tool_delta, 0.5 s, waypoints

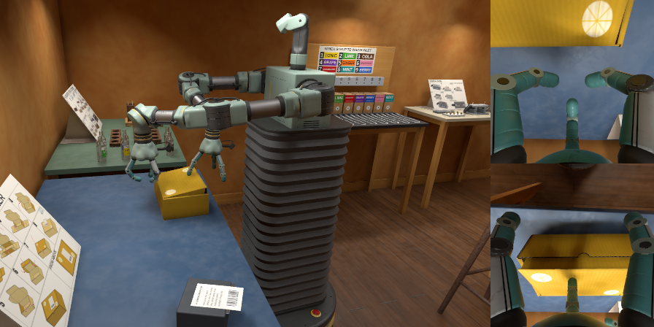R -124 549 1352, -7 100 -3, -17 -4 -98, 142, tips 0 -82 147, 71 41 147, -72 42 146. L -337 526 1195, 3 100 1, 77 -2 -64, 40, tips 0 27 133, 25 -13 133, -24 -14 133. Base. Camera 660, 2 35 94, 100 -5 0

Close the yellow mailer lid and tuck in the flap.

R500500515500500500500t500500500i500500500m501499500 L507619442500500500501i500500500m500500500 B500500500
